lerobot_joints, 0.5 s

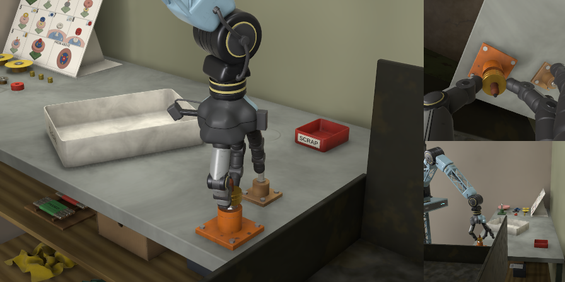R joints 27 49 21 93 -20 40 -42, 776 -149 90, 4 5 -100, 72 69 6, 34, tips 0 -30 175, 30 96 176, 0 27 177, -30 96 176. Torso joints 593. Camera 278 -994 603, 44 80 -40, 87 -49 -1
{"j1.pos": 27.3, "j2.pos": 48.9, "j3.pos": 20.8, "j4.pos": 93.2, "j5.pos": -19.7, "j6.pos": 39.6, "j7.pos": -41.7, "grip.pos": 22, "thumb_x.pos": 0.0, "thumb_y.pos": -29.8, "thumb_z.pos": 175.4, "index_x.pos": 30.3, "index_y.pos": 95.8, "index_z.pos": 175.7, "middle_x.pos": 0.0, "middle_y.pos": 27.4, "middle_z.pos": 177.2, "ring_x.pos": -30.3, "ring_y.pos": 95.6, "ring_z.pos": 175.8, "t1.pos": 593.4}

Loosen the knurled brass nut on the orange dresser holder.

{"j1.pos": 36.5, "j2.pos": 54.2, "j3.pos": 35.6, "j4.pos": 89.8, "j5.pos": -33.7, "j6.pos": 48.6, "j7.pos": -88.9, "grip.pos": 13, "thumb_x.pos": 0.0, "thumb_y.pos": -11.8, "thumb_z.pos": 169.0, "index_x.pos": 30.3, "index_y.pos": 95.5, "index_z.pos": 175.9, "middle_x.pos": 0.0, "middle_y.pos": 0.7, "middle_z.pos": 167.4, "ring_x.pos": -30.3, "ring_y.pos": 95.4, "ring_z.pos": 176.0, "t1.pos": 593.1}
